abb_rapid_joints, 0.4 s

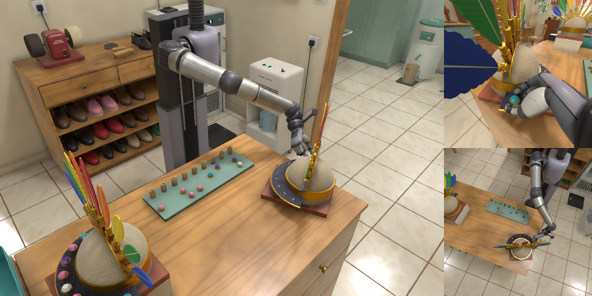R joints 80 -12 57 49 46 78 -3, 634 68 86, 69 15 -71, 21 -98 0, 16, tips 13 20 104, 13 60 105, 6 36 62, -9 34 55. Torso joints 769. Base. Camera 1130 -860 839, -60 55 -58, 68 73 -1
MoveAbsJ [80.3,-12.2,56.9,49.3,46.5,77.7,-3.2], vmax, fine, tool0;
g_MoveTo 15.7;
Set_thumb [12.7,19.6,104.2];
Set_index [12.6,59.6,105.4];
Set_middle [5.6,36.2,61.9];
Set_ring [-8.5,33.8,55.0];
Set_torso [768.9];
Set_base [0.0,0.0,0.0];

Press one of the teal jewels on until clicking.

MoveAbsJ [77.5,-15.2,56.2,43.9,46.2,76.4,-3.9], vmax, fine, tool0;
g_MoveTo 16.1;
Set_thumb [12.8,20.1,104.2];
Set_index [12.6,58.7,105.4];
Set_middle [5.5,36.2,62.6];
Set_ring [-8.5,33.9,54.9];
